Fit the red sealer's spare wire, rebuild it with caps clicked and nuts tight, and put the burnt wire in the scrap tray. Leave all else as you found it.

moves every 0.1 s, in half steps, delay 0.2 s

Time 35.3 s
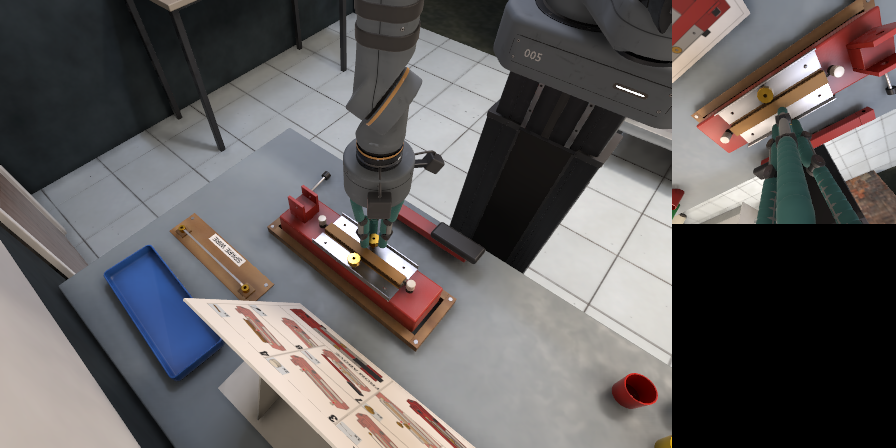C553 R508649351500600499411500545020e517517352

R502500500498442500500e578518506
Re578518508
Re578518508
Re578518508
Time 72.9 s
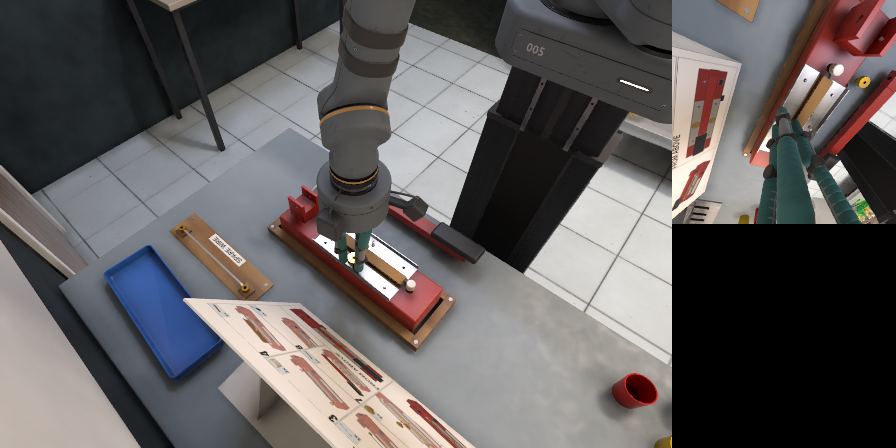C553 R499649342500600500447500585020e518519345

R500500500498382500500
R500500500500382500500
R500500500500382500500e498500498
R500500500500382500500
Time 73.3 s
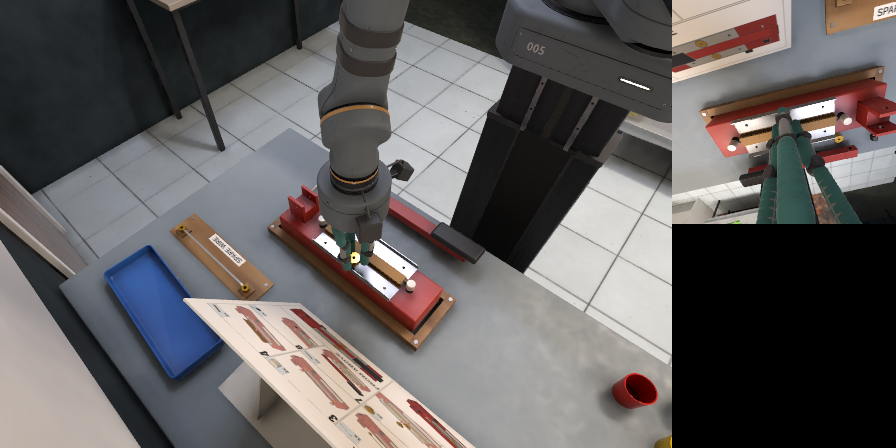C553 R499649342500600499401500514020e516519344

R500500500498382500500
R500500500498382500500
R498496500500382500500
R500492500500386500500e500492498
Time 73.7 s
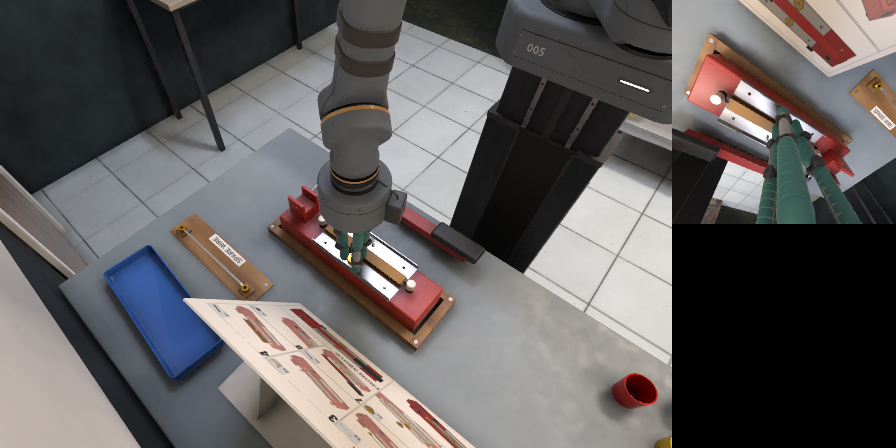C553 R499649342500600499426500433020e515518344

R500494500500422500500e504498498
hold
R500500500500494500500
hold
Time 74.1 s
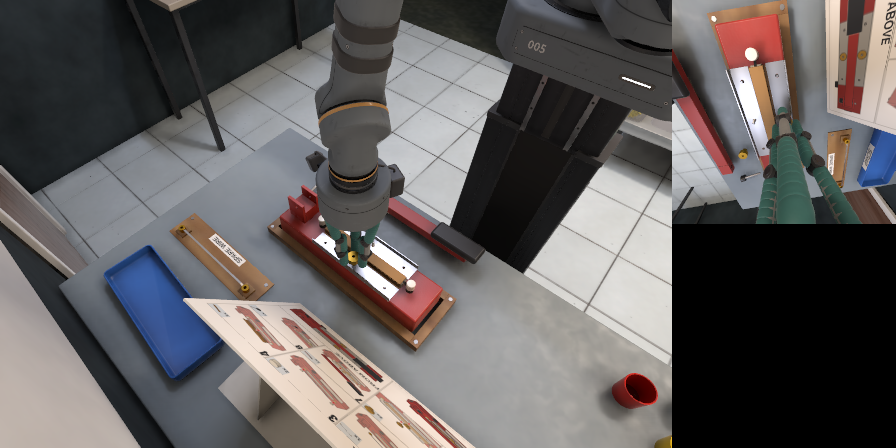C553 R499648342500600500485500401020e514517344

hold
R502484500
R510470499500504502500
R537468492500510500500
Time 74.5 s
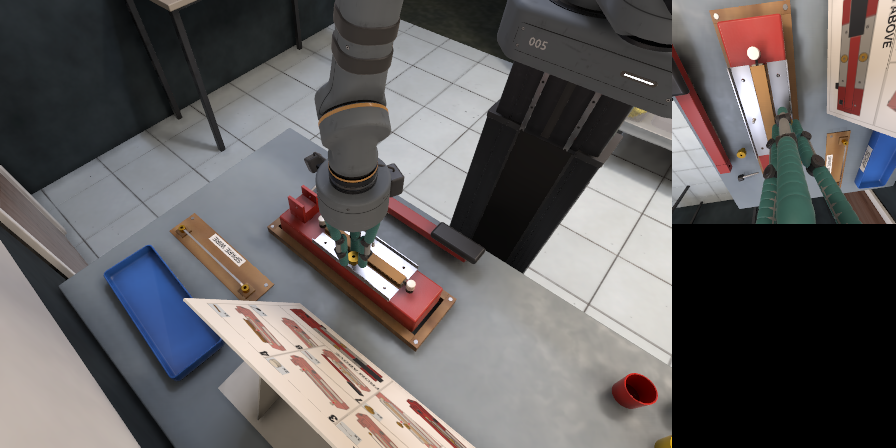C553 R499648342500600500485500401020e514517344

R570478485500518500500
R595496480500528500500e569490479
R611512475500536500500
R619520474500544498500
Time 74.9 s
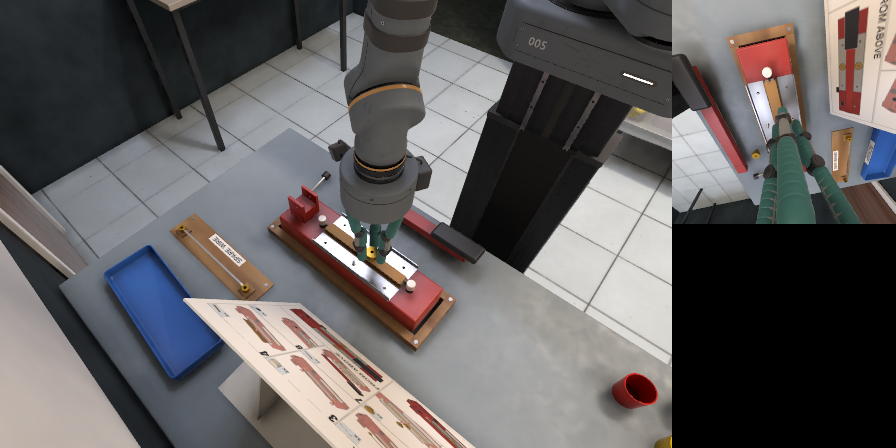C553 R509642339499600500475499403020e520511342

R617524476500550498500
R619532476500552498500
R615536478502550500500
R603544478502546500500
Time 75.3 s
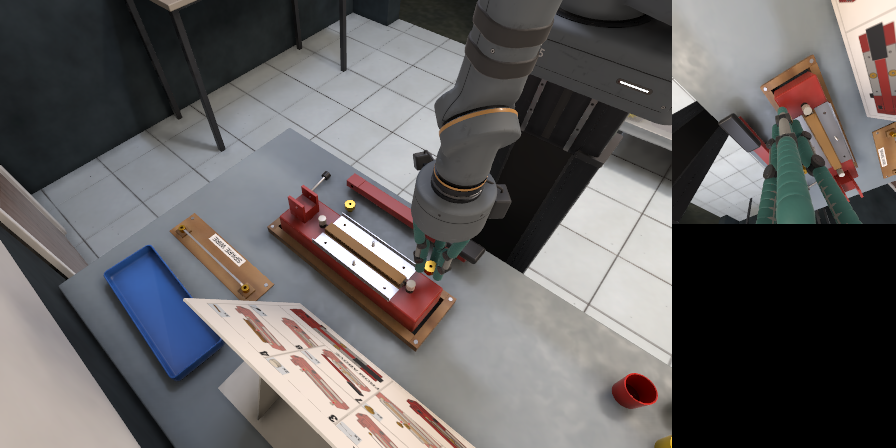C553 R534647334500600499444499417020e541514338

R586550481500538500500
R560550488500526500500
R529532495500514500500
hold
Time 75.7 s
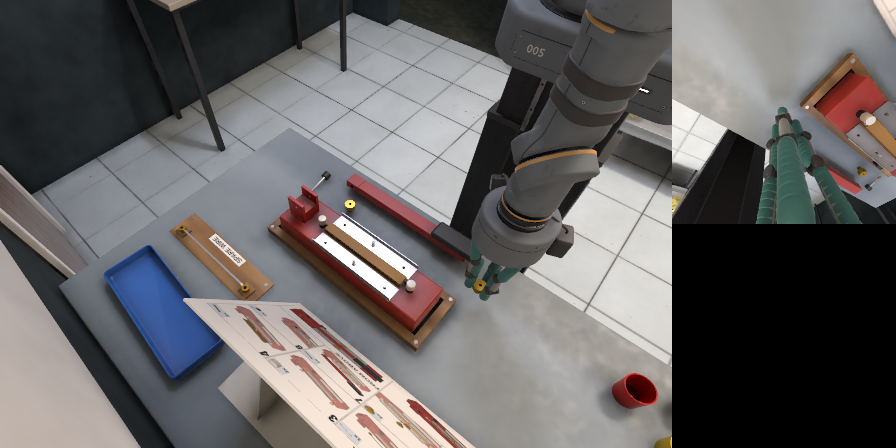C553 R555657329500600500421500439020e561523334

hold
hold
hold
hold
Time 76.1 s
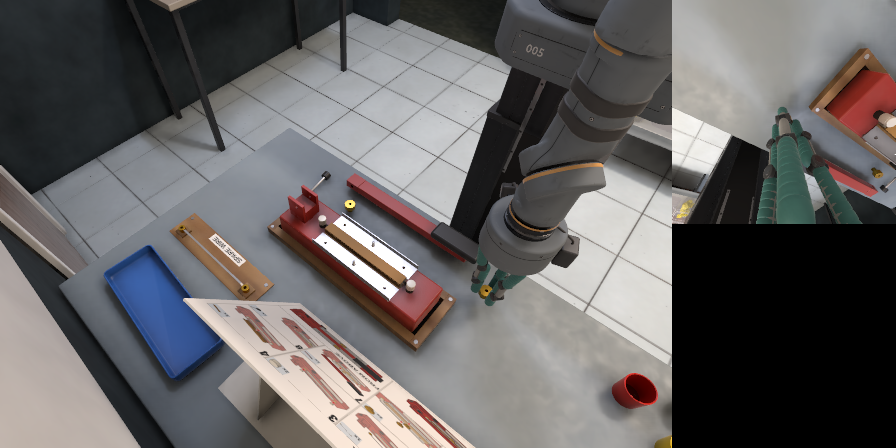C553 R556660329500600500418500442020e564527334

hold
hold
R500498500
hold
hold
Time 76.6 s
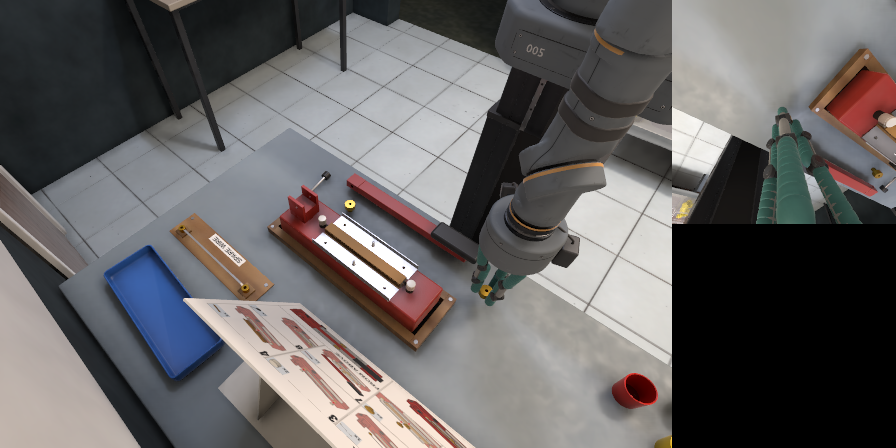C553 R556660329500600500418500442020e564527334

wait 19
Re496498500
Re496498500
Re496498500
Re494498495
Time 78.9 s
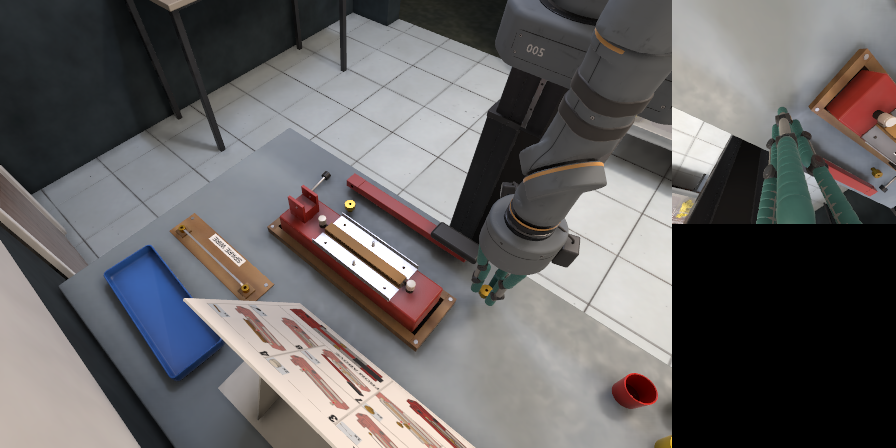C553 R556659329500600500418500442020e564527334

R500506500e489502489
R500516500
R502522498
R502524500
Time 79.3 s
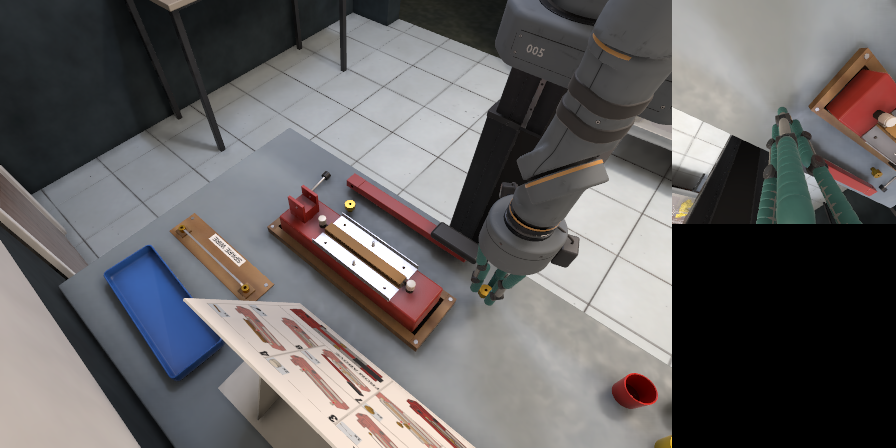C553 R556660329499600500418500442020e563527333

R502518502
hold
Re442500462
hold
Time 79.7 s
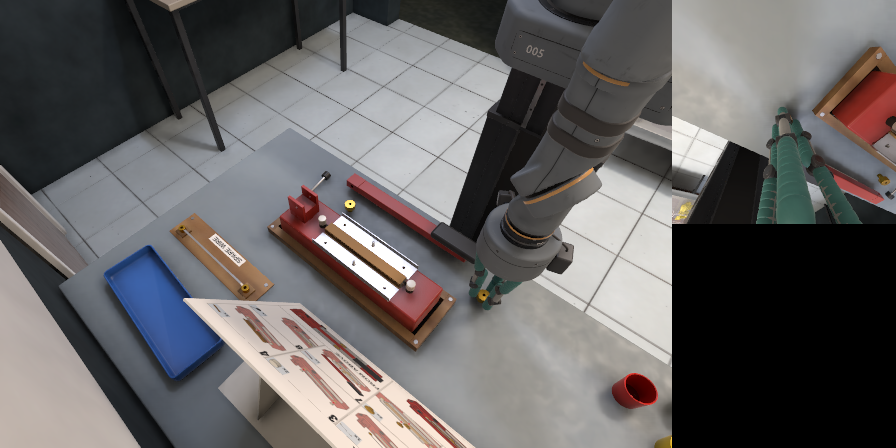C553 R557665329500600500418500442020e563532333

hold
R500502500500500500510
hold
hold
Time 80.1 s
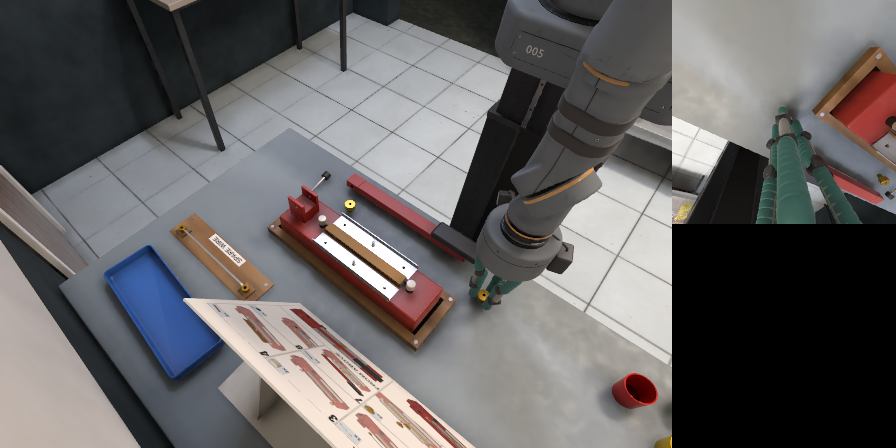C553 R557665329500600500418500442021e563532333

hold
R498488500
R498470500
R490452503500506498500
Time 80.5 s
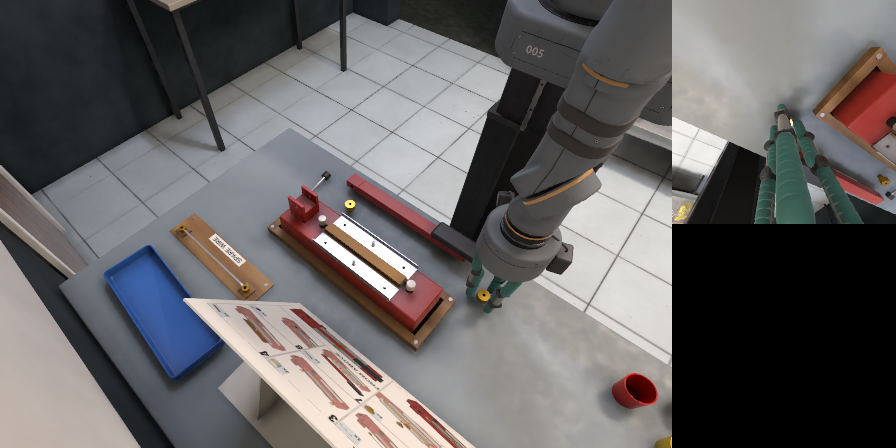C553 R557665329500600500418500442031e563532333

R477438506500512498500
R457438510500520500488
R436446516500526500500
R414458519500536498500
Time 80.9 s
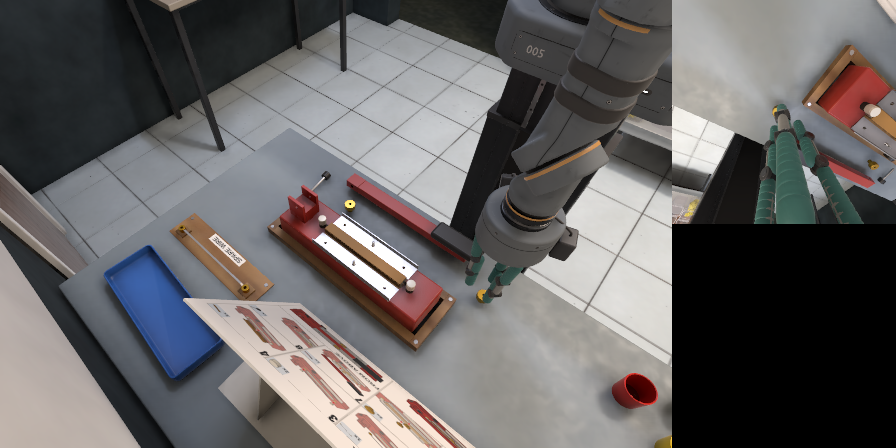C553 R553653330500600500415500447031e563523335

R393470523500544498500
R381482526502548500500
R376492529502550500500
R376498529500550500500
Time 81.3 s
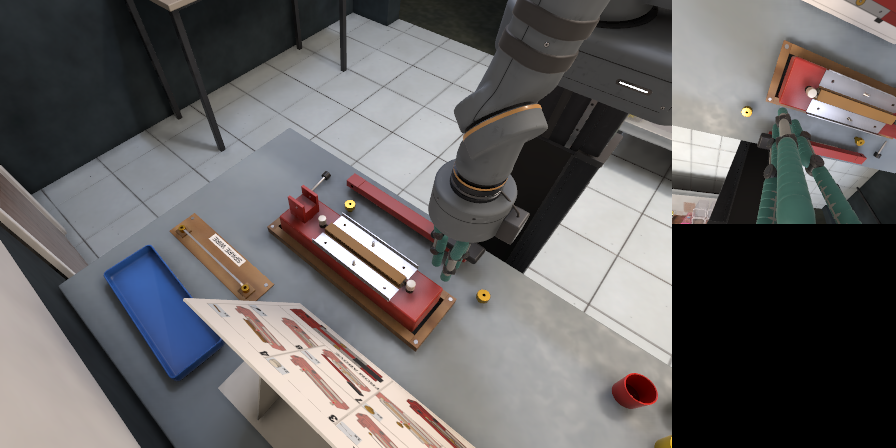C553 R533645334500600499404500473019e554516342

R376498529500546502500
R385500526500540502500
R401502522500532502500
R426506516500522502500
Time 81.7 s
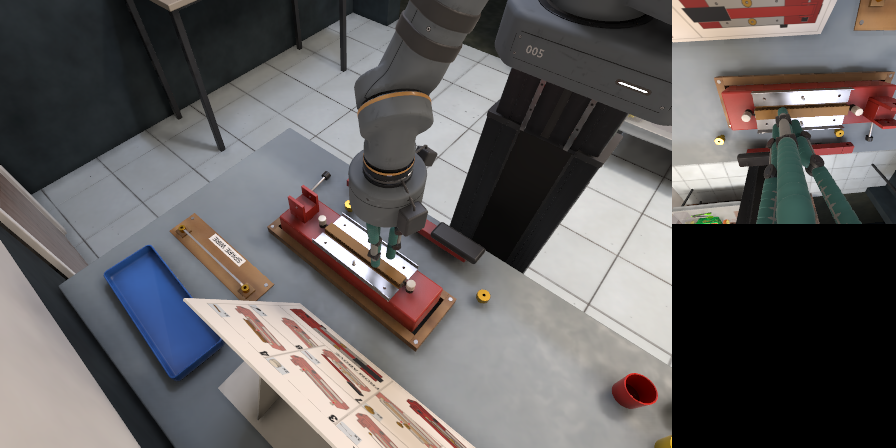C553 R504644342501600500401501512019e535521347

R453510511500514502500
R475510505500508502500
hold
hold
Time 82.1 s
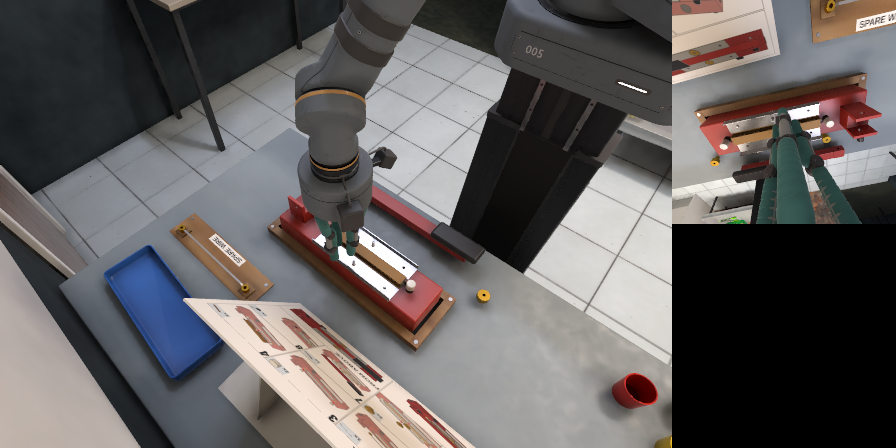C553 R493646344501600500403501524019e528524348

hold
R500500502
hold
hold
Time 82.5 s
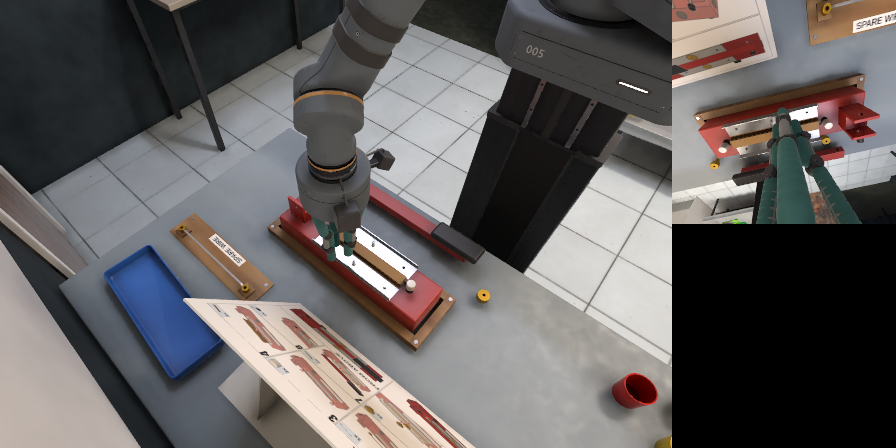C553 R492646345500600500403500524019e527525348

hold
hold
R500500498
R500502498
R500502498
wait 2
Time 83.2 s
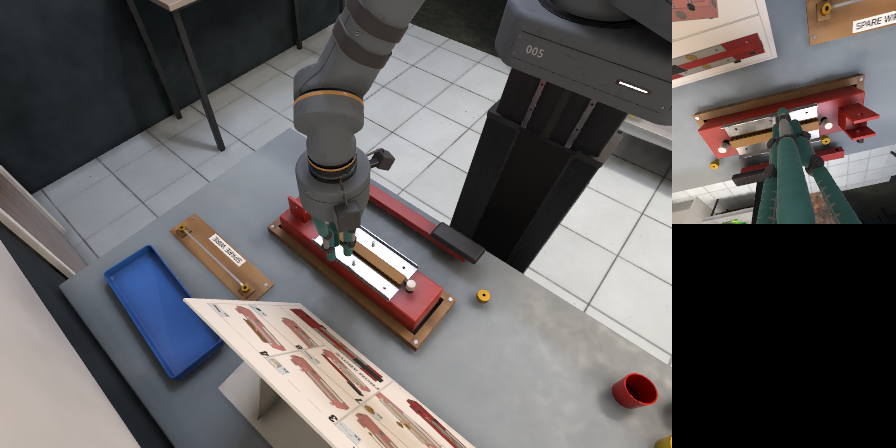C553 R492646344500600500403500524019e527525348

hold
R500498500
Re502500500
Re504504500
R500500500e506506501
Re508506501
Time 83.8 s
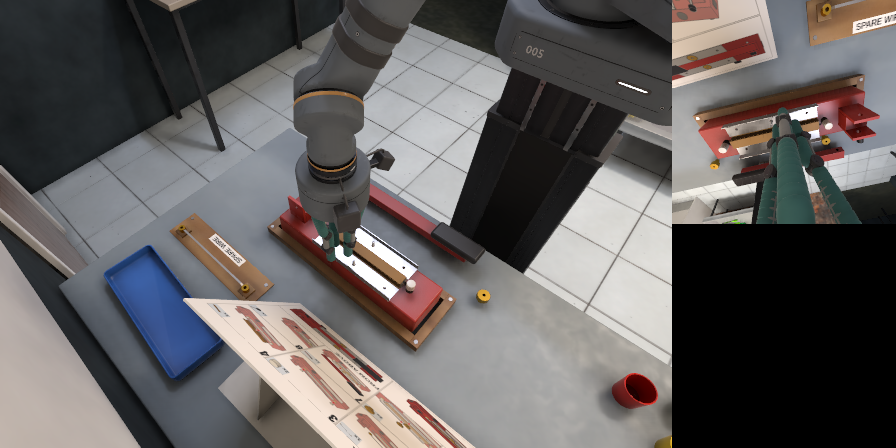C553 R492646344500600500403500524019e528525348

Re510506501
Re510508501
Re510508501
Re512510501
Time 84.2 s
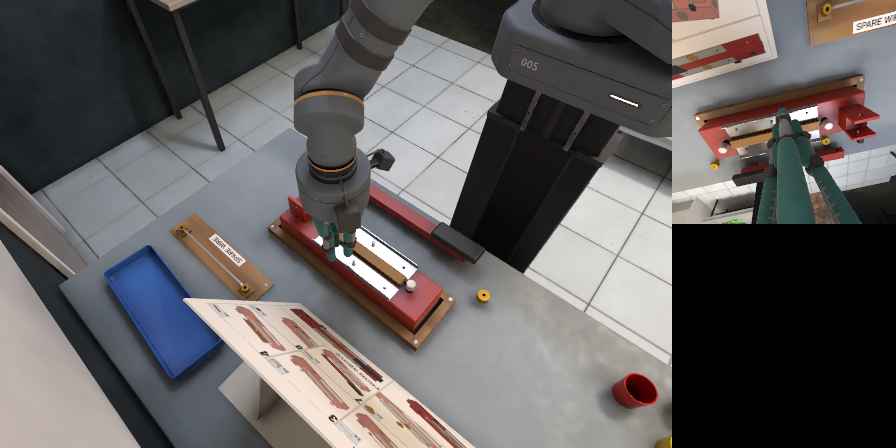C553 R492646344500600500403500524019e529526349

Re514512501
Re514514501
Re512514501
Re510514501
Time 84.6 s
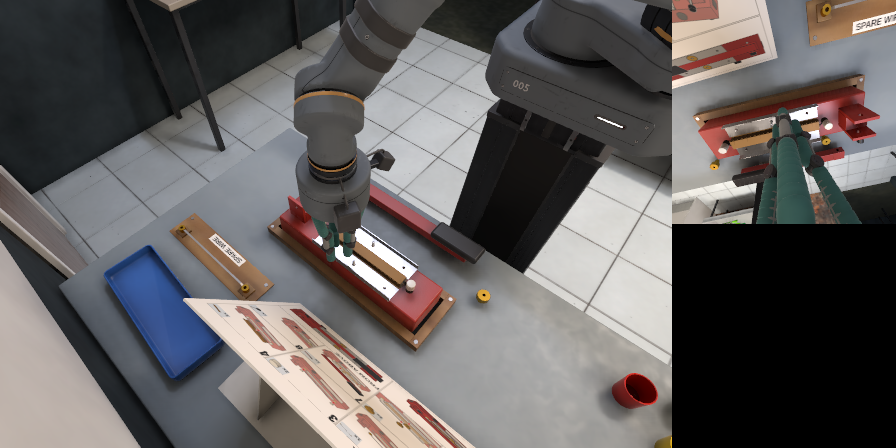C553 R492646344500600500403500524019e532529349

Re510514501
Re510514501
Re510514501
R500502500e510512499
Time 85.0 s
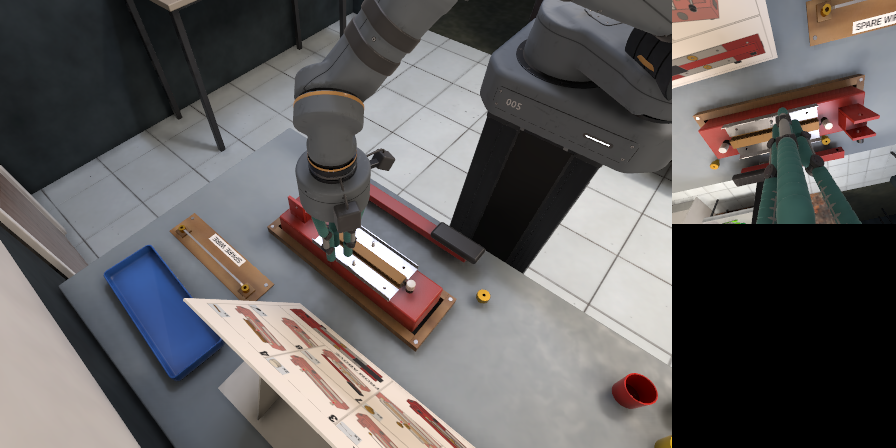C553 R492646344500600500403500524019e535531349

Re508514501
Re504510500
hold
hold
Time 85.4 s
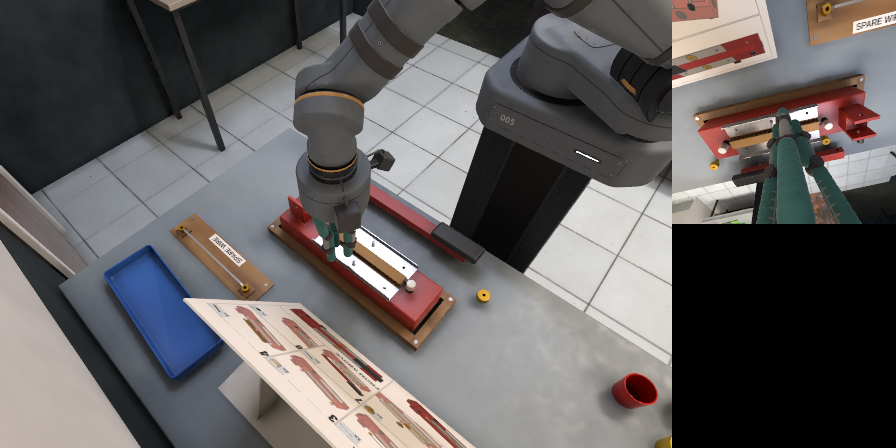C553 R492646344500600500403500524019e537534350

hold
hold
R500502500
R500508500
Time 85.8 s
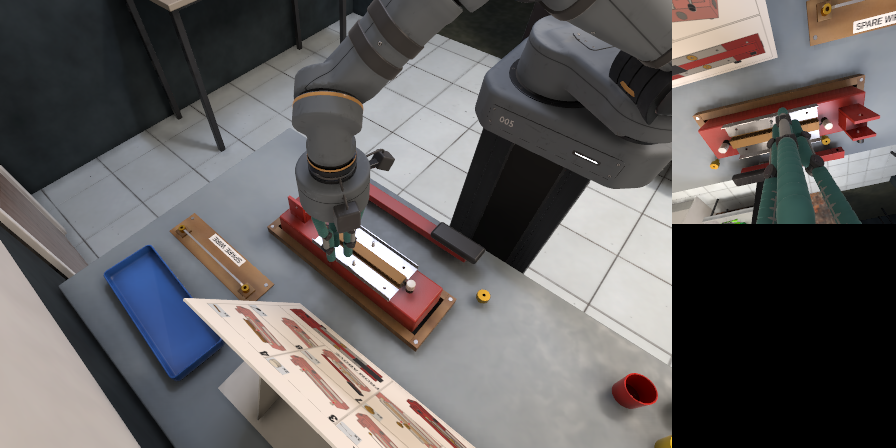C553 R492646344500600500403500524019e537534350

R500516500
R500522500
R500522500
R498518502
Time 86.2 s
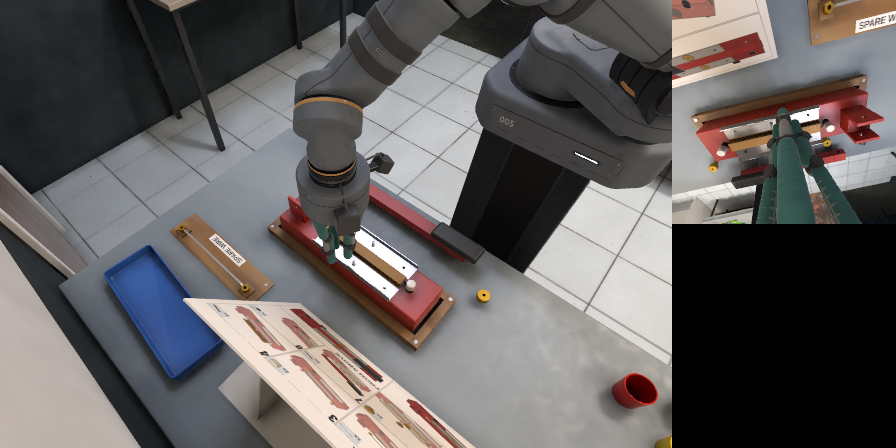C553 R492649344500600500403500524019e536536349

R500514502
R500508500
R500504500500498500481
hold
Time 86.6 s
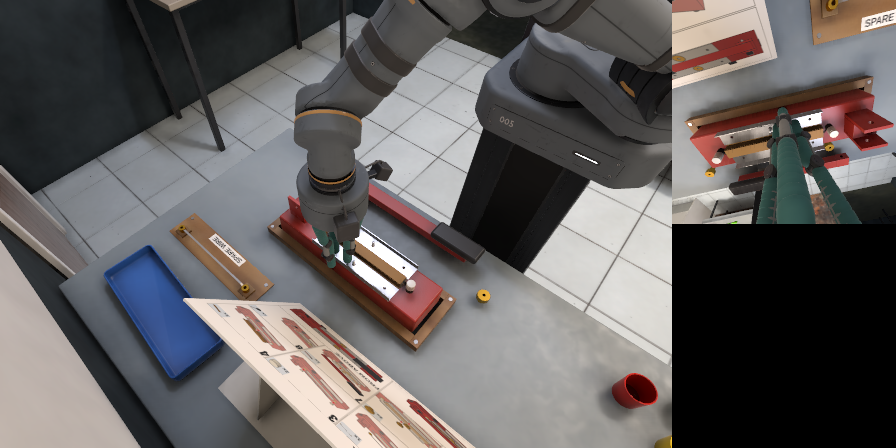C553 R492652345500600500403500524019e535538349

hold
hold
hold
hold
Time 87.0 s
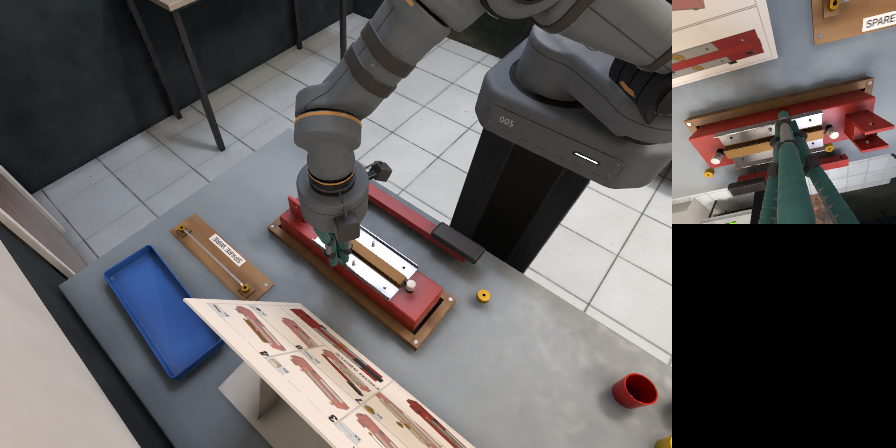C553 R492652345500600500403500524007e535538349

hold
hold
R500498500
R500486500
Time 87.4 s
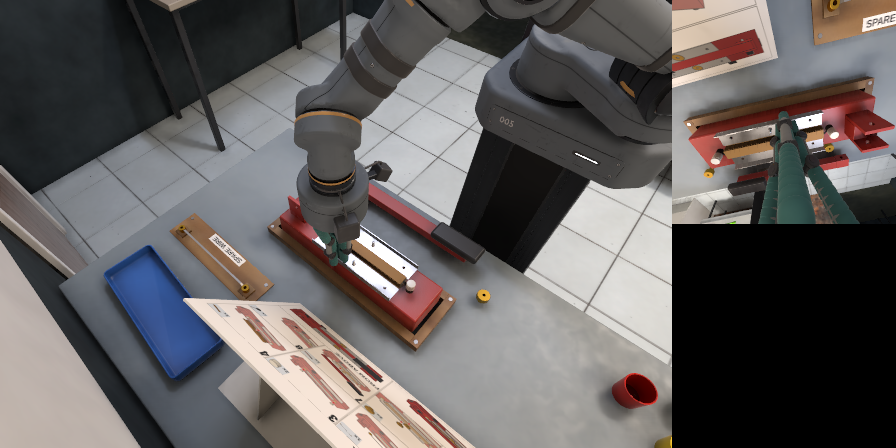C553 R492652345500600500403500524006e535538349

R500472500
R494458501
R483454504
R457474512
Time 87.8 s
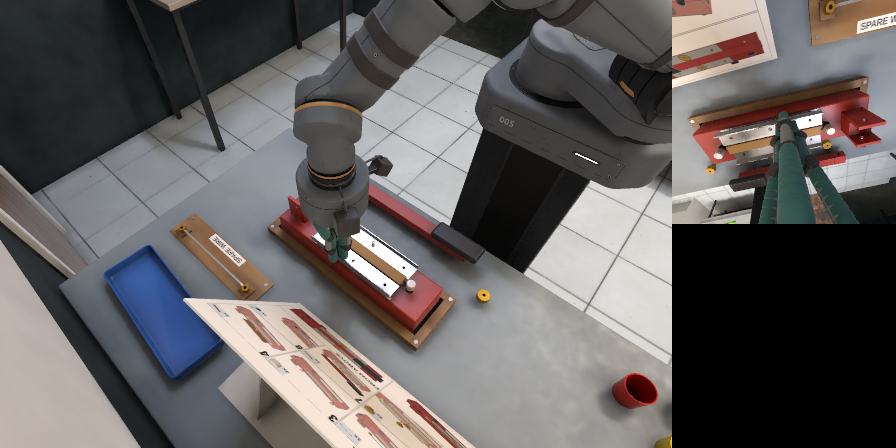C553 R492648345500600500403500523006e536536350

R433502521
R413534527
R403556528
R403566528e416578517
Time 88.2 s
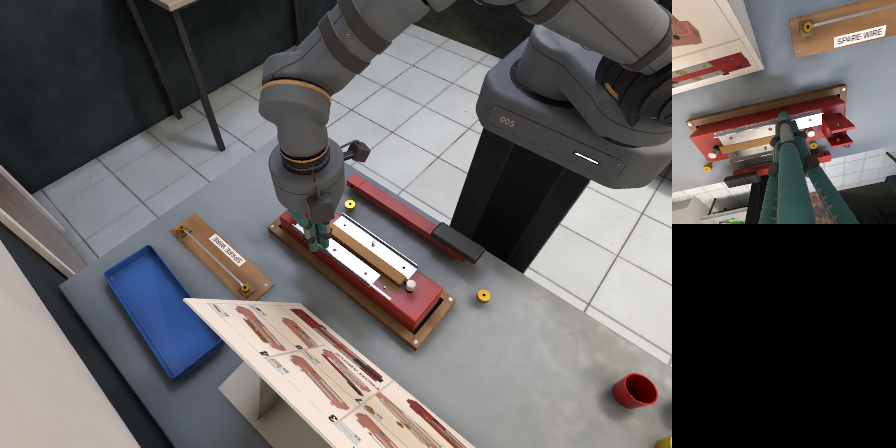C553 R481645348501600500403501524006e531536351

R411566527500500504500e430576517
R435562521
R456554514
R479544506
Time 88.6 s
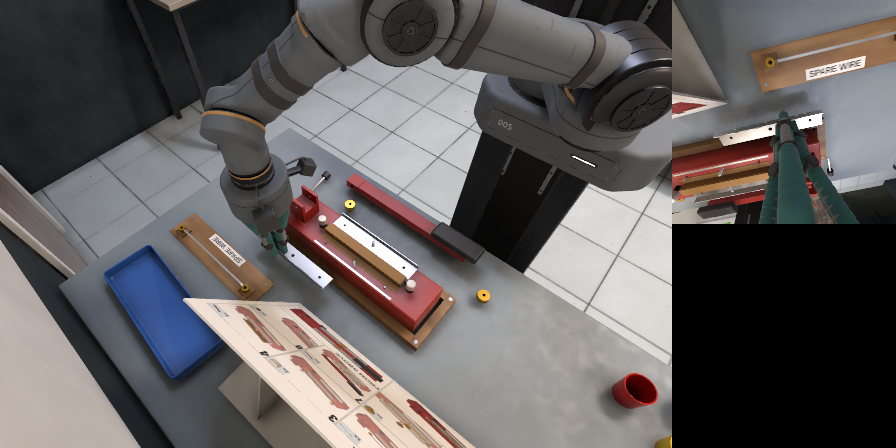C553 R462658354502600501403501524006e512551354

R492528499
hold
hold
R500502500
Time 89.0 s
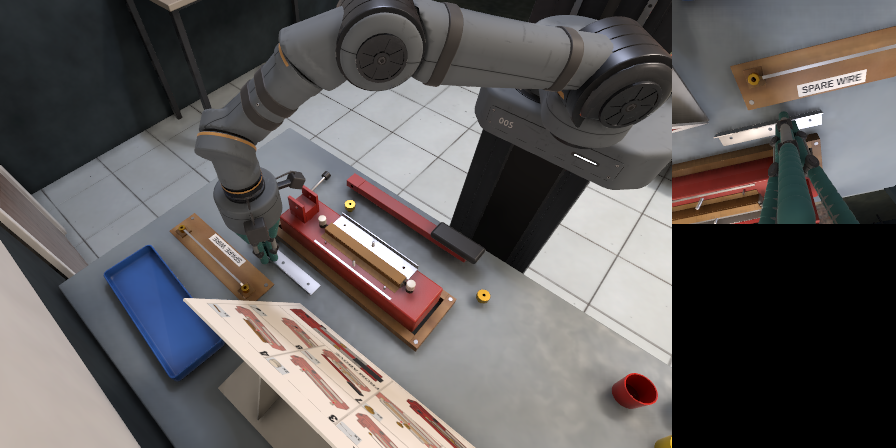C553 R458667355500600500403500524006e506559355

hold
R500502500500500500511
hold
hold
hold
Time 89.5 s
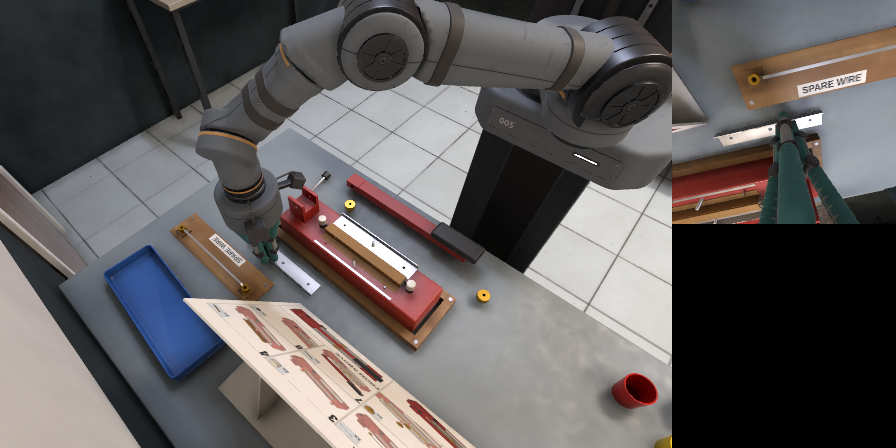C553 R458667355500600500403500524007e506560355

R502498500
R500484500
R502466500
R508442501
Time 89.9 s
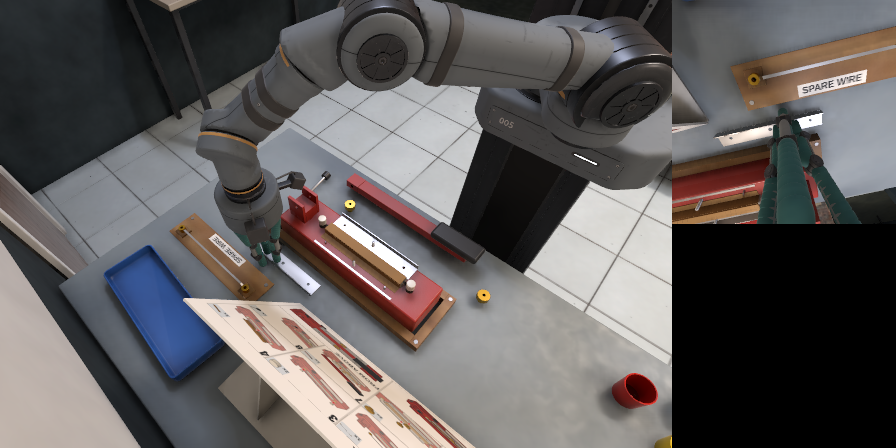C553 R458667355500600500403500524017e507559355

R516426502
R530426503
R544436503
R562452504
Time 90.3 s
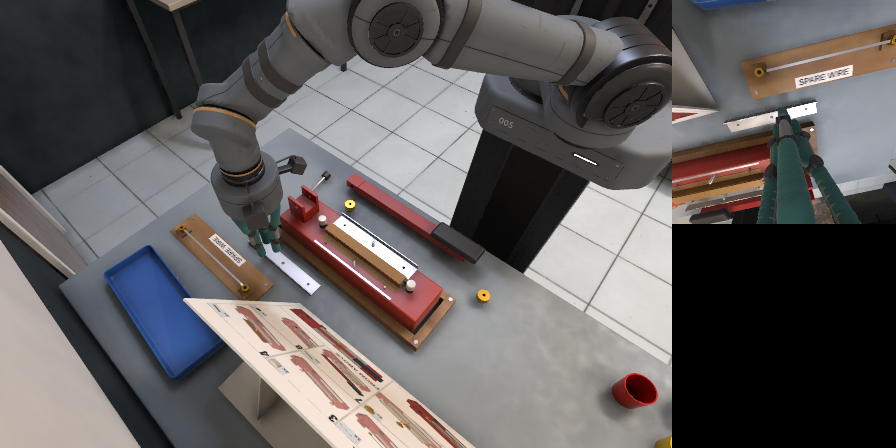C553 R460653355499600500403499524017e513547355

R576466506e564458499
R592480507
R604490507
R610500507
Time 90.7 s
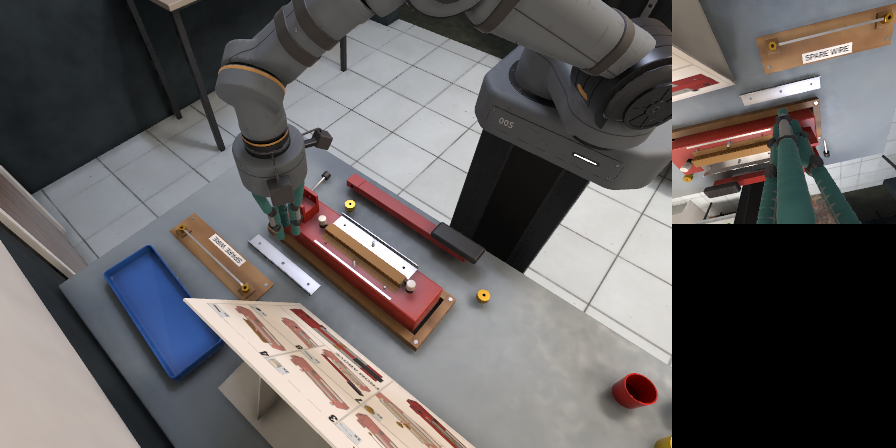C553 R472644356499600500403499524017e523539356

R608506509
R594508508
R576508506
R552512503
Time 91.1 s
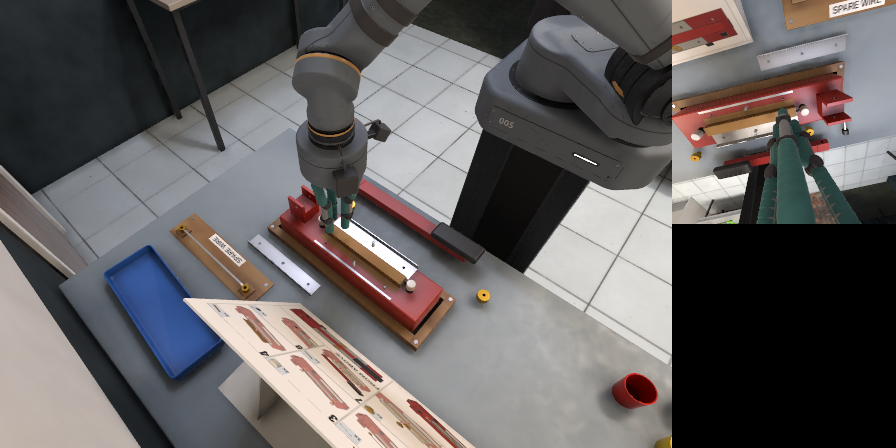C553 R494644358499600500403499524017e539531357

R530512503
R512508501
hold
hold
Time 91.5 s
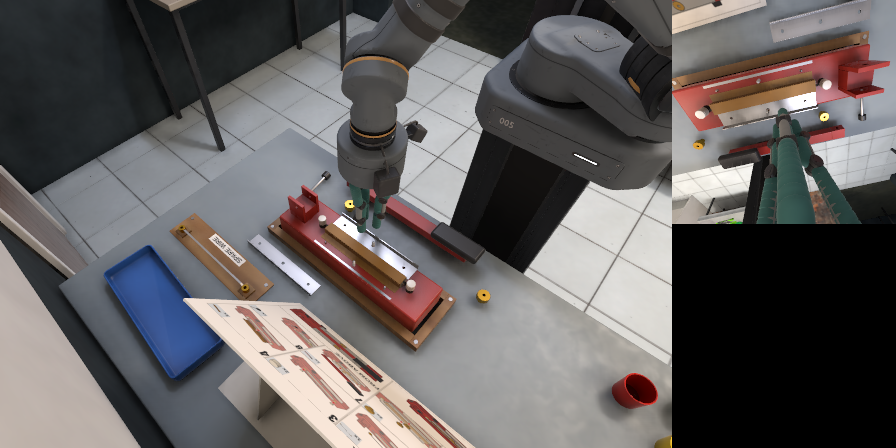C553 R506646359499600500403499524017e546528358

R500500500
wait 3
R500500502
hold
hold
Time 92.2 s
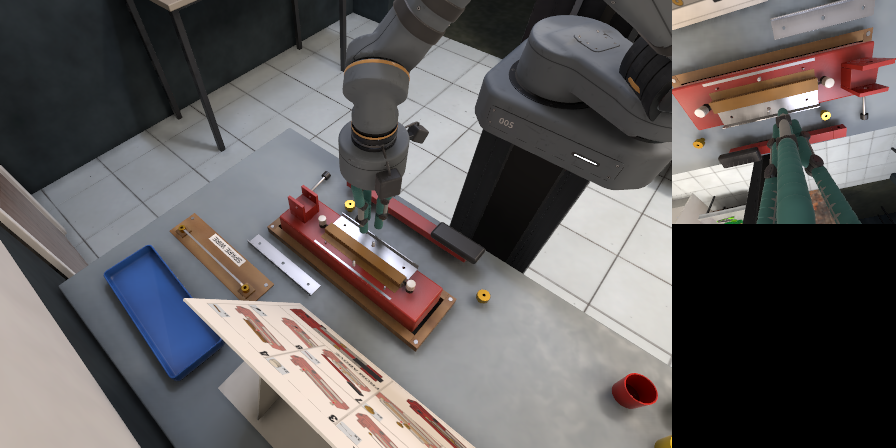C553 R507646359500600500403500524017e546528358

hold
R500506500
R500514500
R500520500
R500522500
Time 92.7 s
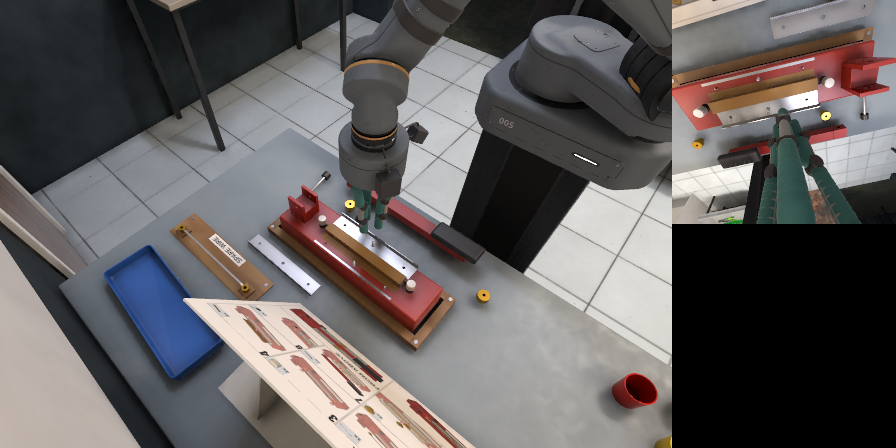C553 R507647359500600500403500524017e546528358

R500518500
R500512500
R500506500
hold
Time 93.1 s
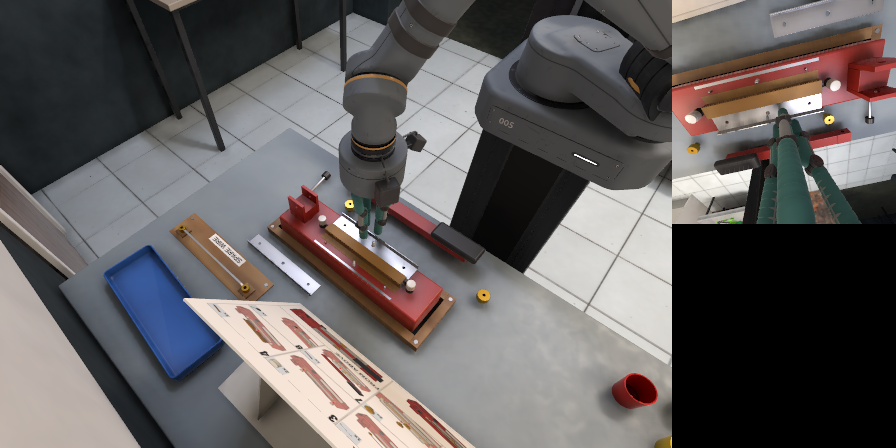C553 R507651359500600500403500524017e544531358

hold
R500500500500500500483
hold
hold
hold
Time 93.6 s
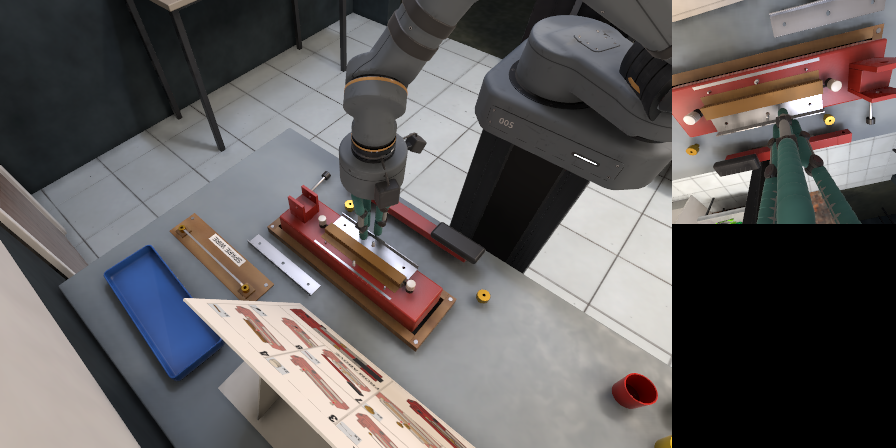C553 R507652359500600500403500524015e543531358

hold
hold
hold
hold
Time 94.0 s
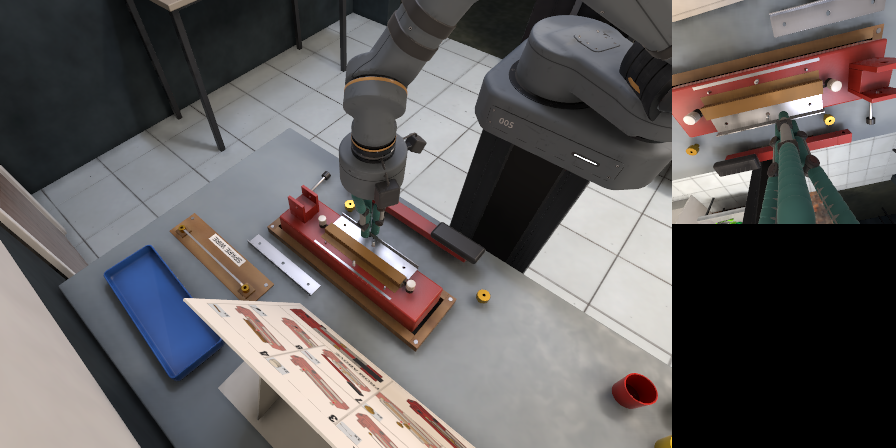C553 R507652359500600500403500524007e543531358

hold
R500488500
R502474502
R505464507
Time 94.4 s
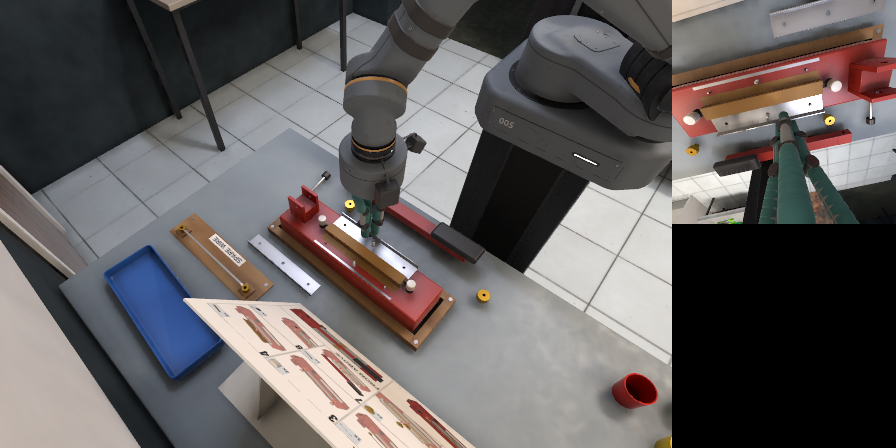C553 R507652359500600500403500524006e543531358

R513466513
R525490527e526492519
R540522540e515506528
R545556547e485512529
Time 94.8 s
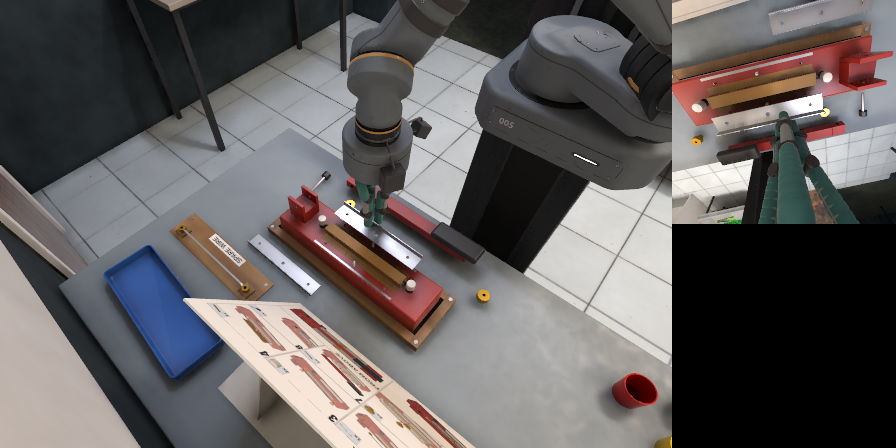C553 R509645361500600500403500524008e547527359

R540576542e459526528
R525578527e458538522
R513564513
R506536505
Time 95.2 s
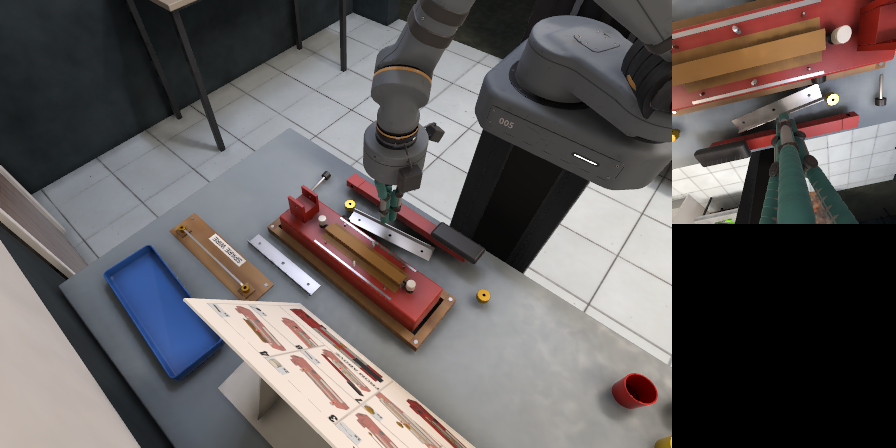C553 R517658370500600500403500524002e545530365

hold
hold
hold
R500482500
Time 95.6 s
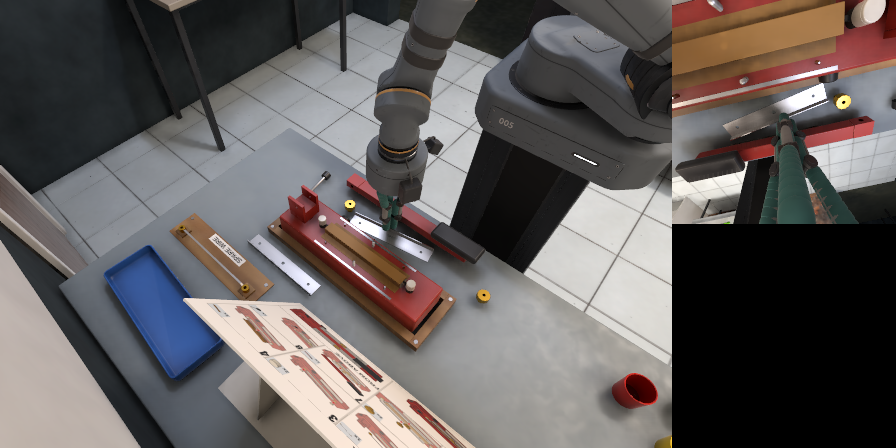C553 R518664371500600500403500524002e540536367

R498462496500500500540
R490438485
R479426472
R463434454
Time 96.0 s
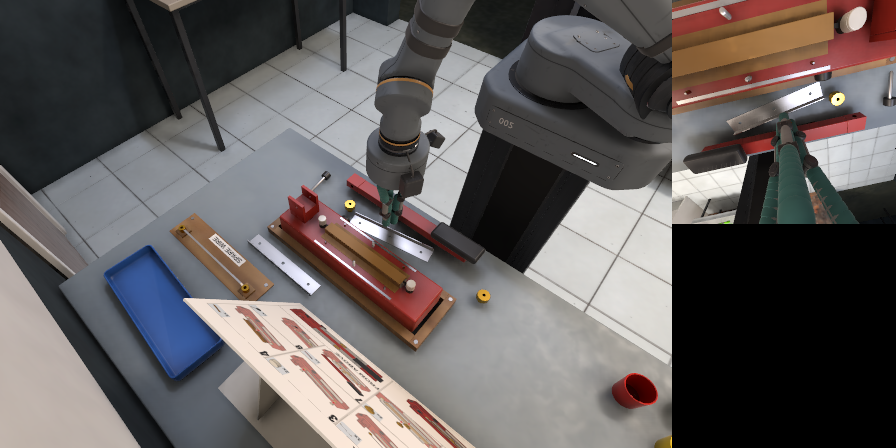C553 R517657370500600500403500524009e544530365

R450452437
R447470430
R448484434
R463498452
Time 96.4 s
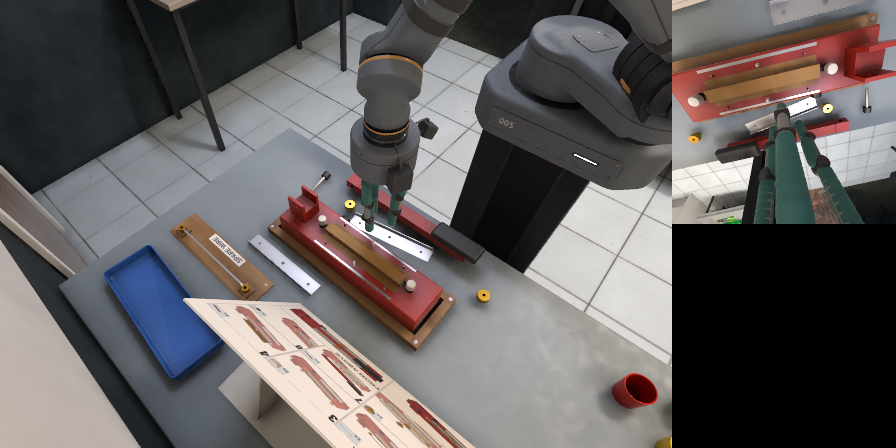C553 R508645358500600501403500524042e545525357

R477504469
R489504487
hold
R500500500
